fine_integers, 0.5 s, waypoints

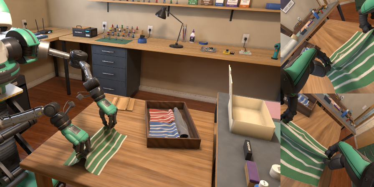R 644 -60 808, 2 0 -100, 99 13 2, 0, tips 16 42 123, 23 56 125, 5 55 124, -10 43 56, -22 41 51. L 643 140 821, 1 -1 -100, -99 11 -2, 0, tips 15 -40 123, 23 -55 124, 6 -55 124, -10 -43 56, -22 -42 51. Base. Camera 1146 -629 1425, -36 83 -42, 91 42 4
64385,-6042,80817,20665,23501,236,0,1643,4180,12252,2331,5582,12464,541,5532,12430,-1045,4250,5596,-2177,4136,5127,64338,13999,82082,-20907,23394,-271,15,1506,-4006,12263,2321,-5525,12449,611,-5516,12443,-1000,-4260,5584,-2190,-4211,5089,0,0,0

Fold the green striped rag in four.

64426,-6144,84572,20753,23592,11,0,1643,5185,11847,2229,5012,12264,532,5019,12208,-1068,4276,5557,-2131,4136,5132,64651,14210,85390,-21008,23449,-124,0,1622,-5009,11907,2220,-5028,12283,569,-4916,12141,-1049,-4245,5579,-2153,-4211,5079,53,-4,0
